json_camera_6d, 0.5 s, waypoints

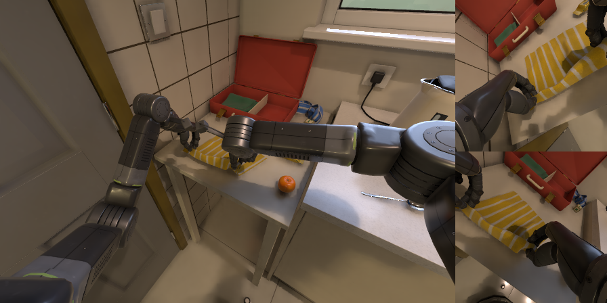R 25 47 602, -14 74 66, 39 -57 73, 0, tips 16 43 121, 23 56 124, 6 54 124, -10 43 56, -22 42 51. L -134 -13 674, -2 78 63, -53 52 -67, 0, tips 17 -43 122, 24 -57 125, 6 -56 124, -10 -43 56, -22 -42 51. Base. Head 13 38. Camera 1334, -2 -73 -68
{"right": {"position": [0.025, 0.047, 0.602], "rotation": [-0.911, -0.358, 0.205, 0.387, -0.569, 0.726], "gripper": 0.000, "thumb": [0.016, 0.043, 0.121], "index": [0.023, 0.056, 0.124], "middle": [0.006, 0.054, 0.124], "ring": [-0.010, 0.043, 0.056], "little": [-0.022, 0.042, 0.051]}, "left": {"position": [-0.134, -0.013, 0.674], "rotation": [0.847, 0.349, -0.400, -0.530, 0.521, -0.668], "gripper": 0.000, "thumb": [0.017, -0.043, 0.122], "index": [0.024, -0.057, 0.125], "middle": [0.006, -0.056, 0.124], "ring": [-0.010, -0.043, 0.056], "little": [-0.022, -0.042, 0.051]}, "base": [0.000, 0.000, 0.000], "head": [0.229, 0.663]}

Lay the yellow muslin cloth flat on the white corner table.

{"right": {"position": [0.028, 0.053, 0.620], "rotation": [-0.907, -0.348, 0.237, 0.404, -0.557, 0.726], "gripper": 0.000, "thumb": [0.016, 0.051, 0.118], "index": [0.022, 0.051, 0.122], "middle": [0.006, 0.050, 0.121], "ring": [-0.010, 0.044, 0.056], "little": [-0.022, 0.042, 0.051]}, "left": {"position": [-0.133, -0.001, 0.688], "rotation": [0.843, 0.358, -0.401, -0.537, 0.515, -0.668], "gripper": 0.000, "thumb": [0.017, -0.053, 0.118], "index": [0.023, -0.051, 0.123], "middle": [0.005, -0.051, 0.121], "ring": [-0.010, -0.043, 0.056], "little": [-0.022, -0.042, 0.051]}, "base": [0.000, 0.000, 0.000], "head": [0.228, 0.666]}
